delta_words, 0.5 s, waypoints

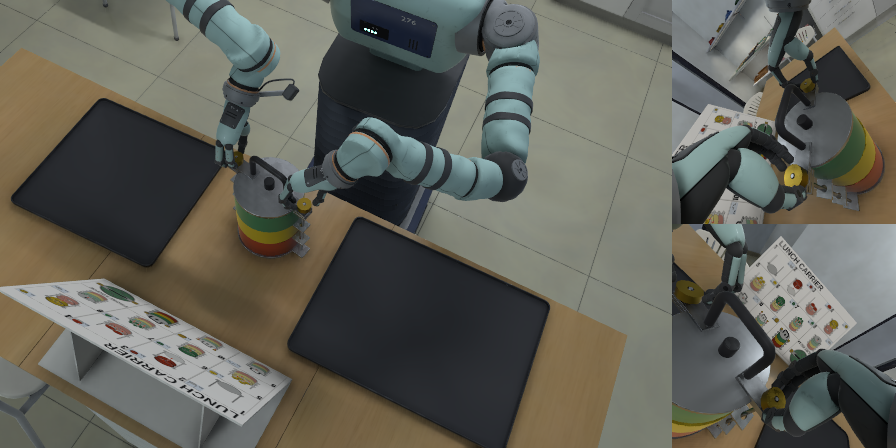R -113 938 670, 1 100 -1, -49 0 -87, 20, tips 13 22 104, 21 54 106, 6 54 105. L 20 932 573, 0 100 0, 99 0 10, 28, tips 13 -20 104, 20 -60 105, 6 -60 105. Base. Camera 1125, 7 87 49, 100 -8 0

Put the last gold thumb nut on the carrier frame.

R left 1 down 2 tipaway 0 open 6t500497500i500503500m500503500 L down 5 open 1t500501500i500501500m500500500 B500500500
